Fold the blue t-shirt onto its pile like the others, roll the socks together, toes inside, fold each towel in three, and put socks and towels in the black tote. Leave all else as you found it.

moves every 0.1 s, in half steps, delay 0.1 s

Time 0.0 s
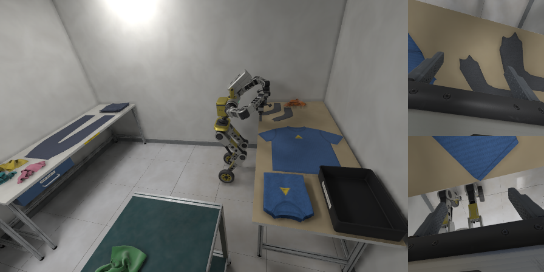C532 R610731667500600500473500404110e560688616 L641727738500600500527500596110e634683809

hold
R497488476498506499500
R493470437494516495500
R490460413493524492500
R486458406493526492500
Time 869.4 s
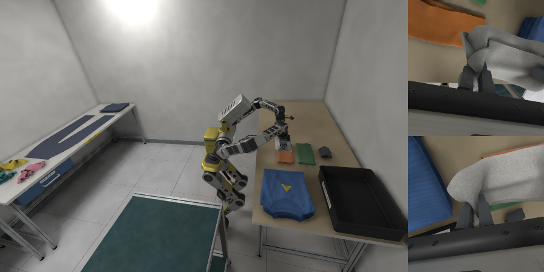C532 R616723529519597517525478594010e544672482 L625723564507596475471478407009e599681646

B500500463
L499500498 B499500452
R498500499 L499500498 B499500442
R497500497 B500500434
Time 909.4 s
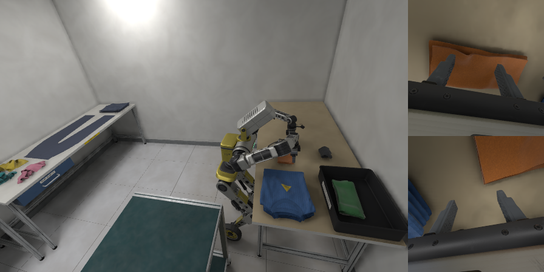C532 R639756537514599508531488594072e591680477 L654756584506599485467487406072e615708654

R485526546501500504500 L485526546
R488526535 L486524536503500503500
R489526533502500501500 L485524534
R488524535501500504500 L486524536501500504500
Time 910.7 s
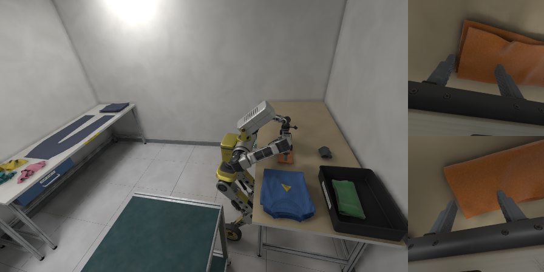C532 R633766555509599510531488594072e596686490 L648766602501599487468488406072e600717663

R501518496 L500518500
R499520496 L500520500502500499500
R499518496 L502518499
R501518496498500501500 L502518499
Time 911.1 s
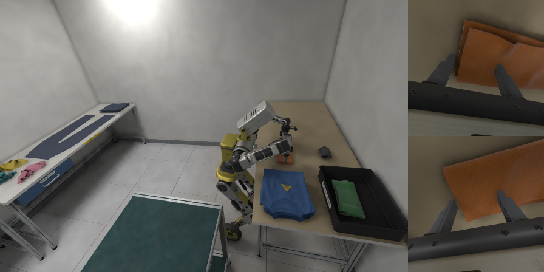C532 R633770554509599510531488594072e596688490 L648770602501599488468489406072e600717663

R501516496 L500516500
R499514498 L500514500
R500510500 L500510500
R500510500 L500508500
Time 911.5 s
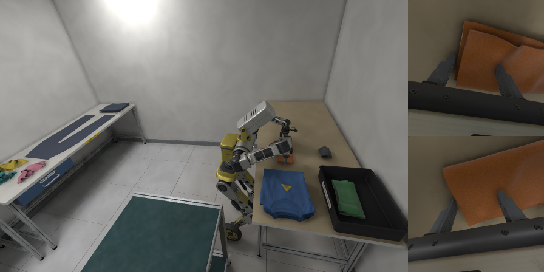C532 R633773554508599509532489594072e597689491 L648773601501599488468489406072e600717662

R500508500 L500508500
R501508502 L500510500
R501508502e503510497 L500508500
hold
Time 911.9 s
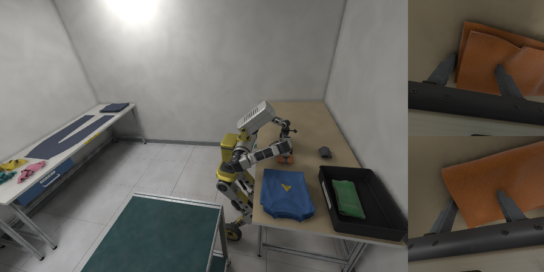C532 R633775554509599509531489594072e597690491 L648775601501599488468489406072e600717662

hold
hold
R501502502502500499497 L499502496498500501497
R502502506 L498500492
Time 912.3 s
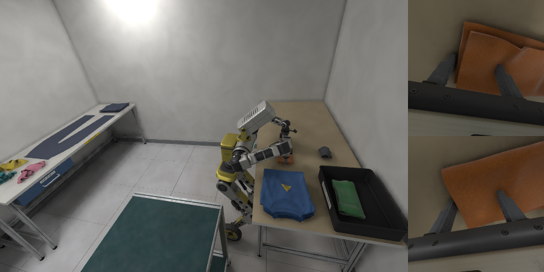C532 R633775554509599509531488594070e598691490 L648775601501599487468488406072e600716662

R502500508504500499497 L498500492496500501500
R503500510 L498502492496500501497
R505502509504500499497 L498502492496500501500
R503502510 L498500492496500501497
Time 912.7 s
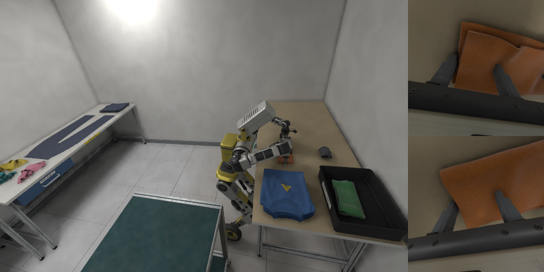C532 R634775555509599512531486594063e598691490 L648775600500599485468486406066e600716662

R501500504502500499497 L498500494
L499502498500500500497
R500502500500500500497
L500500500500500500497
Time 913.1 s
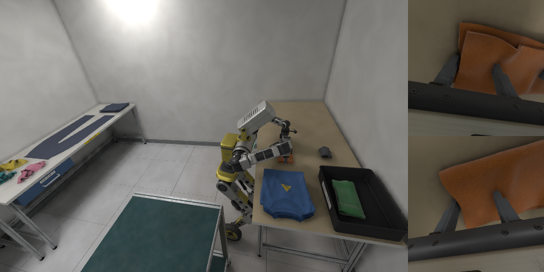C532 R634775556510599513531484594057e598692490 L648775599500599483468484407060e600716662

R500502500500500500497
L500500500500500500497
R500500500500500500497
L501502502500500500497
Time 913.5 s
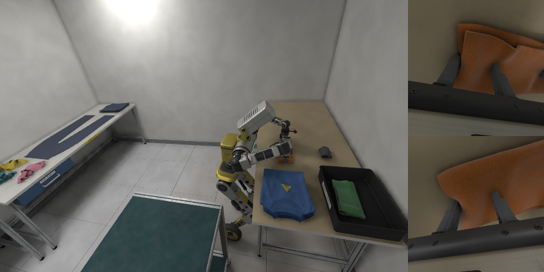C532 R634775556510599514531484594051e598692490 L647775599500599483468484407054e600716662

R502502499500500500497
L500502500502500499497
hold
R500500500
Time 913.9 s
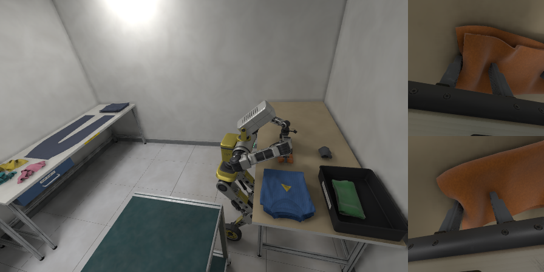C532 R634775556510599514531484594049e598692490 L647775599500599484468485407048e600716662

R500500500498500501497 L500500500500500500497
R501500502500500500500 L499500498498500501500
R502502506502498499497 L498500494496500501497
R502502508504500499500 L498502492496500501500
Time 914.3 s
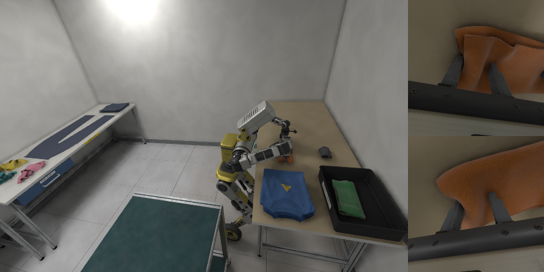C532 R634775557510598514531483594043e598692490 L647775598500598483468484407043e600716662

R503500510504500499497 L497502490496500501497
R502500508504500499500 L498500492
R501500504502500499497 L499500496498500501497
hold
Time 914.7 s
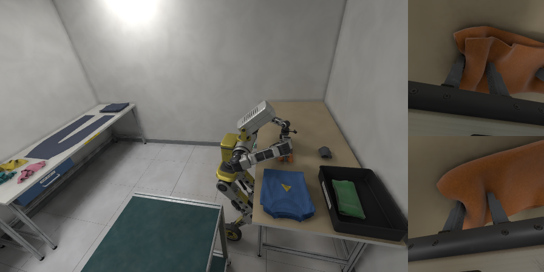C532 R635775558511598517531481593037e598693490 L647775597499598480468481407037e601716662

R500502500500500500497 L500502500500500500497
hold
R500502500500500500497 L500500500501500502497
hold
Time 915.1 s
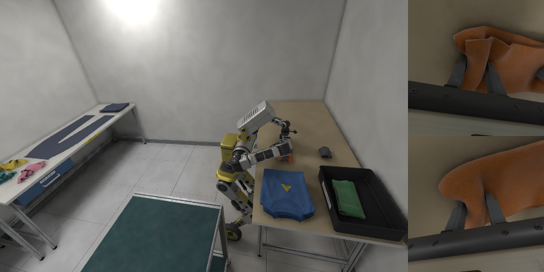C532 R635775558511598517531480593032e598693490 L647775597499598480468481407031e600716662

L502502501
R500500500498500501494 L502502499500500500494
R503500503500500500500 L499500496
R504500507502500499494 L498500492500500500494
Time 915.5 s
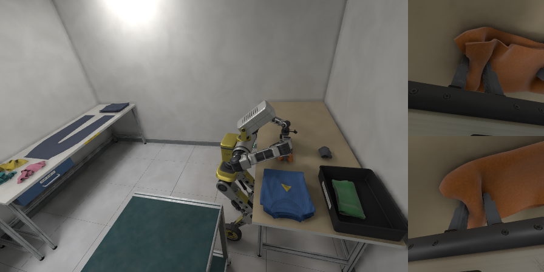C532 R635775558511598517531481593026e598692490 L647775597498598480468481407026e601716662

R503500510 L497500490498502501500
R502500508502498499494 L498500492498502501494
R502502506 L499500496498500501500
R501502502500500500494 L499502498500500500494
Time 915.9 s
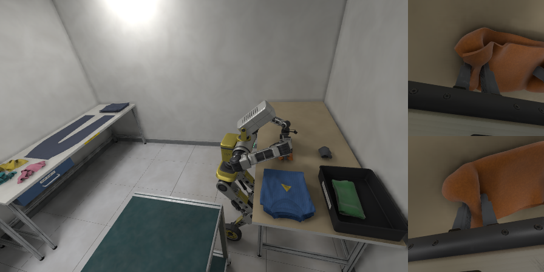C532 R635774560511598518530479593018e598693491 L646774595498598479468480408017e602716662

hold
R500502500500500500494 L500502500500500500495
hold
R500502500500500500494 L500502500500500500495
hold
R500496500 L501498502500500500504
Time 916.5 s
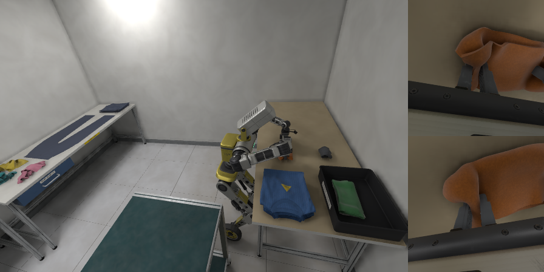C532 R635774560511598518530479593014e598693491 L646774595498598479468479408014e601716662

R500492500 L502492501
R500488500 L502490499
R500488500500498500500 L502488499500498500504
R500488500 L500488500
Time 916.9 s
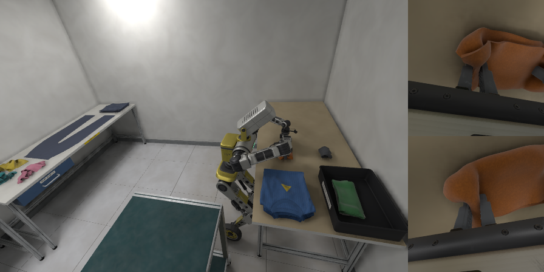C532 R635773560511598518530479593014e598692491 L646773595498598479468479408013e601716662

R500486500 L501486498
R503476495 L502476493499500498500
R505466490 L505464490
R507460489499500498500 L507460489
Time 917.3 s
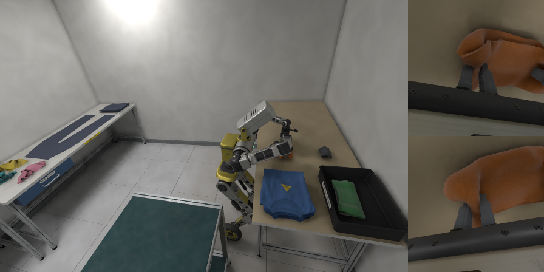C532 R635769560511598518529479593014e597691490 L647769594498598478469479407012e602716662

R507462489 L507462489499500498500
R505462490499500498500 L507462489
R509460487 L508462485499500498500
R513462473499500498500 L511462474499500498500
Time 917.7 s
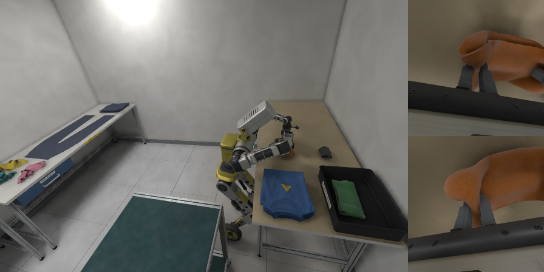C532 R637761557512598518529479593014e596686488 L648761592500598478469479407012e604714661

R516460464499500496500 L516460464499500496500
R517460459499500496500 L519458459498500494500
R519460459497500497500 L519460459e532468475
R519460459496500495500 L517460459499500496500
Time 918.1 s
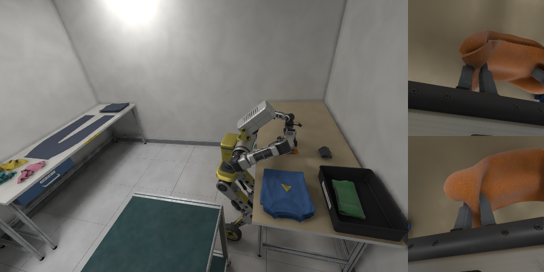C532 R640752551515597517529479594014e594683482 L651752585503597478468480407012e611710657

R519460459 L519458459498502494500
R519460459497500497500 L516460457498502494500
R518464463497500497500 L515464462499500496500
R510478478 L510478478
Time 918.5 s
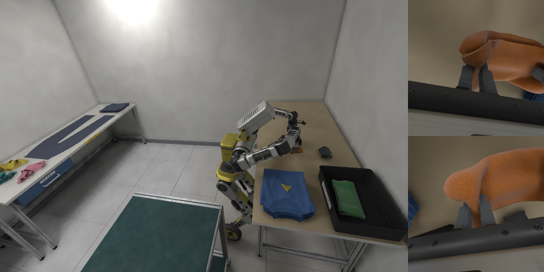C532 R644743542517597515528481594014e591679477 L655743576506597477467480408012e618703651

R502492493499500498500 L504494493498500499500
R500500500
hold
hold
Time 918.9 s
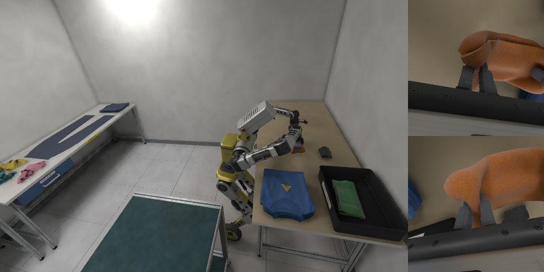C532 R645741539519597514528481594014e590678475 L656741573507597476467479408012e620701649

R501500496 L501498496
R510492472499500498500 L510492472499500498500
R519484446497500497500 L519484446498500494500
R523480432496500495500 L523480432498500494500
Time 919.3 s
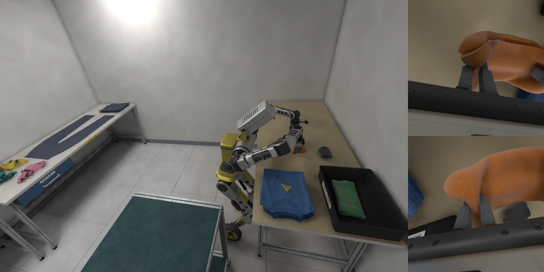C532 R647740535520597513527481594014e590678474 L658740569508597475467479408012e621700647

R523478432496500495500 L523478432496500493500
R523478432496500495500 L524478434496500493500
R525480432496500495500 L524478434496500493500e526468448
R525480432496500495500 L525478432496502495500
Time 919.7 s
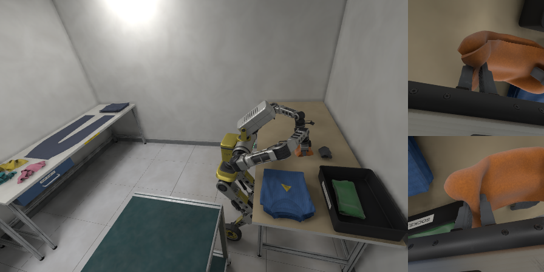C532 R652735520523597511527483595014e586678466 L663735555512596474466479408012e629694637

R524480434496500495500 L525478432496500493500
R524478434496500495500 L524480434496500493500
R523480432496500495500 L522482435496500493500
R523488430496500495500 L521488431498500492500
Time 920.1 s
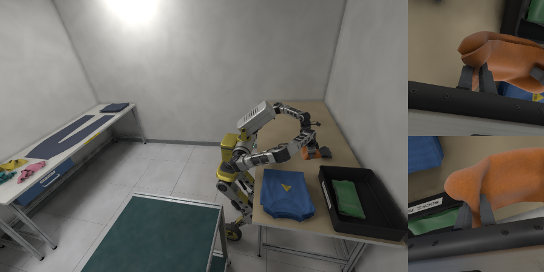C532 R657730506527596508526484595014e584678460 L669731540516594471465478409012e634688625

R521496431496500495500 L522492428498500492500
R520498429496502493500 L522496428496502493500
R520498429496502493500 L521498431495502491500
R521498431498500492500 L520498429495500491500
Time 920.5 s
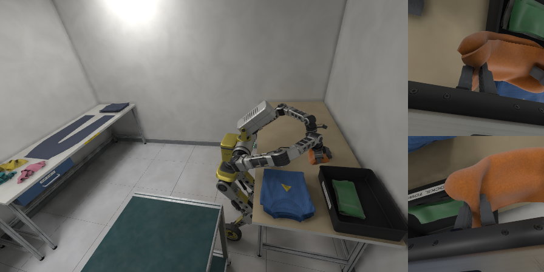C532 R662729491531595506526486595014e581680455 L673729525521593469464478409012e638686611

R520498429498500492500 L520498429495500491500
R522498428496500493500 L520498429495500491500
R521498431496500493500 L518496430495500491500
R520498429496500493500 L521496431496502493500e497496436
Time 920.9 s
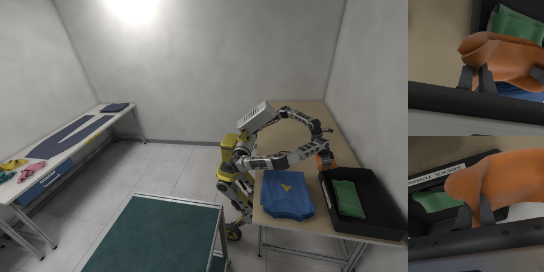C532 R667729475536593504525487596014e579682450 L678729510527590467463478410012e640685598

R520498429498500492500 L521498431496502493500
R519500433498502492500 L519502433497500490500
R516506436496502493500 L516506436497500490500
R515508439496500493500 L515508439496500493500
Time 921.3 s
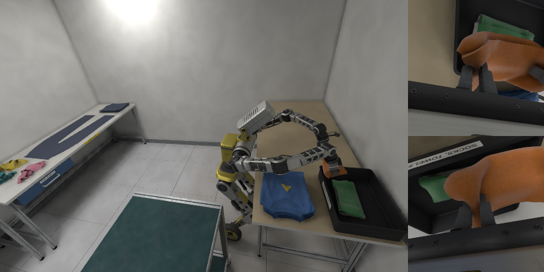C532 R671729461541591502525487596014e578685446 L682729495532588465461478410012e640686583

R517508438496500495500e498510494 L515508439496502493500
R517508438496500495500 L517508438496502493500
R515508441496500493500 L517508438496500493500
R515508439496500493500 L517508438496500493500
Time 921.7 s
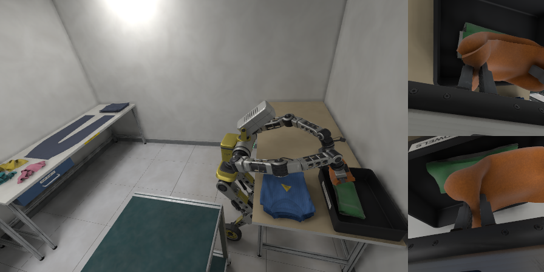C532 R675731447545589499525489596014e578688445 L686731482535586462459478411012e638689570

R515510441496500493500 L513510441496502493500
R515520460 L513520460
R513532479500502500500 L513530479499500496500
R512536490 L512536490499500496500
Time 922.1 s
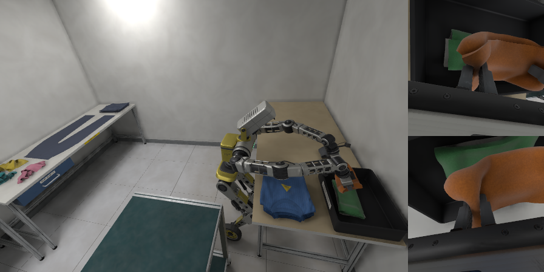C532 R678734437548588498524489596014e579692444 L689734472538584461458478412012e633694557

R510538491 L510536491
R509536489500500500500 L510536491499500498500
R510538491 L511534488499500496500
R510536491501500502500 L509536489
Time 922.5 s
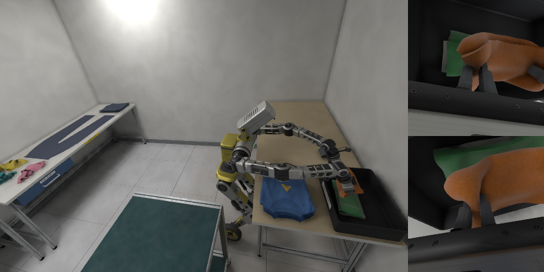C532 R680742435547588498525489596014e582697445 L691742469540583460458478412012e633699554

R510534491 L510532491
R506520494 L507520496499500498500
R502506499
hold
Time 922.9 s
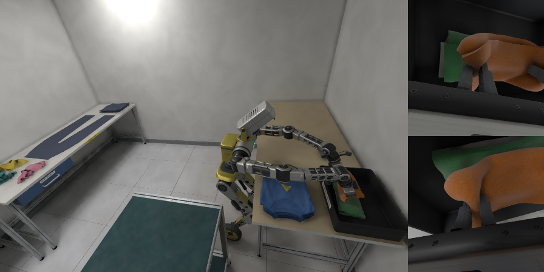C532 R682748433547588498525489596014e585702447 L693748468541582460458478412012e632704551

L500500500
hold
hold
hold
R500508500 L500508500
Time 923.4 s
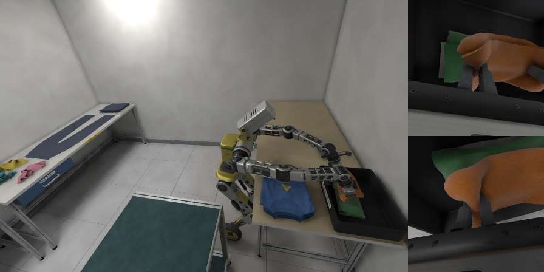C532 R681748433547588498525489596014e585702447 L693748468541582460458478412012e632704551

R498516501501500502500 L498516501501502502500
R498522499 L498520501
R498520501 L498518499
R496520501 L498518499501500502500
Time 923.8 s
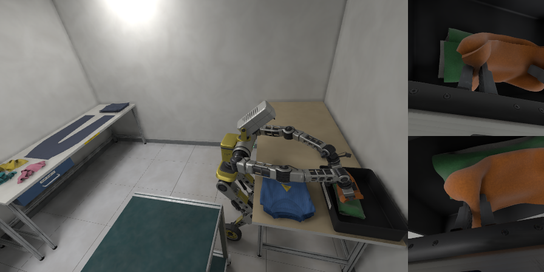C532 R681752433546589498525489596014e585703447 L692751468540582460457478412012e632705551

R498518499501500502500 L500518500501502502500
R499516498 L502516499
R504514501 L504512499
R506510500 L503510497499500498500
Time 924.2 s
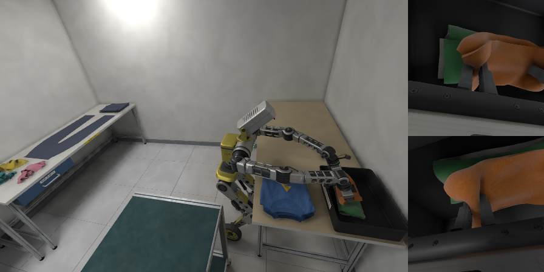C532 R681755433545589498525489596014e585705446 L692755468539583460457478412012e632707551

R506510498 L506510498
R506510498 L506510498
R506512498 L505510496
R506510498 L506510498499500498500
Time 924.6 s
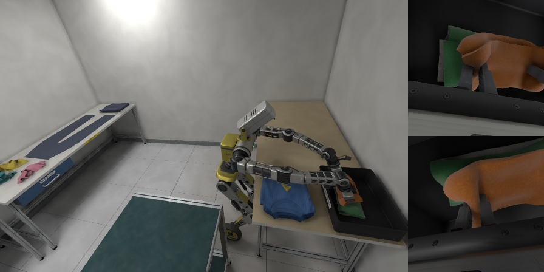C532 R682758433545589498525489596014e587707448 L693757467540583460457478412012e631709549

R504510499 L506510500
R502506499
hold
hold
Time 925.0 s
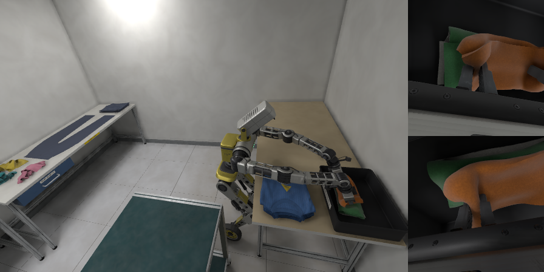C532 R683759433545589498525489596014e588708450 L694758467540582460457478412012e630710548

hold
R498500494500500500540 L501500502500498500540
R497500490498500501540 L502498506500498500540
R496500487498498501540 L502498508500498500540
R496498487498498501528 L502498508500496500536
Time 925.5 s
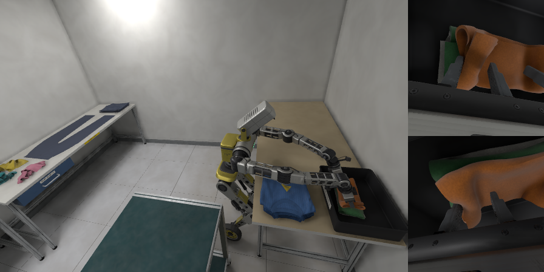C532 R683759432545589498525489596054e588708450 L694758468541582460458478412052e631710549

R496500487498498501500 L500500506502496499500
R496500489 L500498508502496499500
R496500489498498501500 L502498508
R496498489 L502498508500496500500
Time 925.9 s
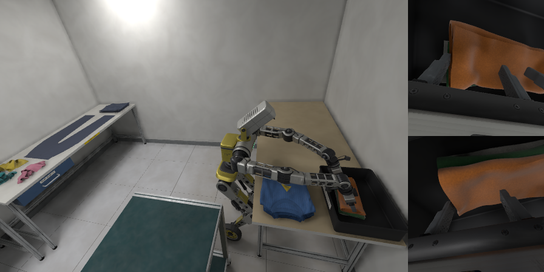C532 R682759429545589497524491597082e588709449 L695758469542582462460479411088e632709550

hold
R499500498498500501500 L501500502
hold
hold
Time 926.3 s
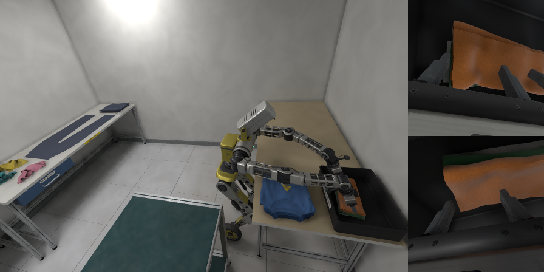C532 R681759427544590497523492597082e588709449 L695758470543582463462479410088e633708552

hold
hold
R508498512498504499500 L497486505502500499500
R515498527495506497500 L493474511502500501500
R519496534493508498500 L492466515502500501500
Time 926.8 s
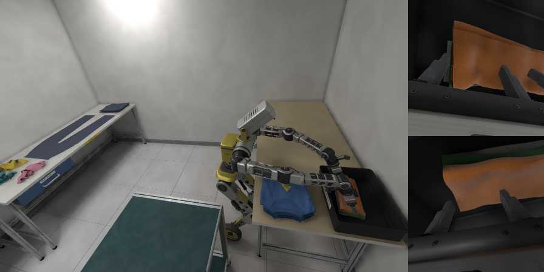C532 R682759428545589495524493597082e588708450 L695757471543583463462480410088e633708552

R518496530493508498500 L495468516502498501500
R513502521493506498500 L493472517503498503500
R506510513495504497500 L493474519
R505514509497502497500 L494476521504500505500
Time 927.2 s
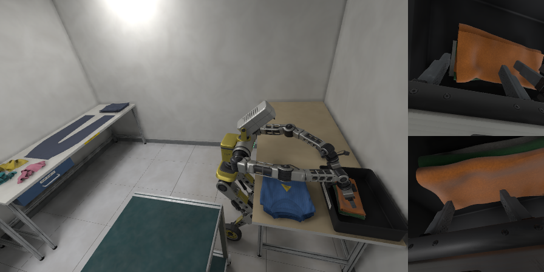C532 R685759435546588488529497596082e589707452 L693750474542584465463481409088e635702556

R504514507497502497500 L494478523504500505500
R504514507497504497500 L494478521504500505500
R505514509 L494478521
R504512505498502499500 L495482516501500504500
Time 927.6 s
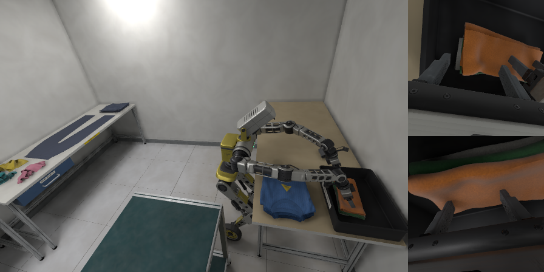C532 R686762436547587485531499595082e589707451 L692745479539586467464482409088e636698560

R501510502498500501500 L497488511501498504500
R500510500 L498492507
R500512500 L498492507502500501500
R500512500 L499492509502500501500
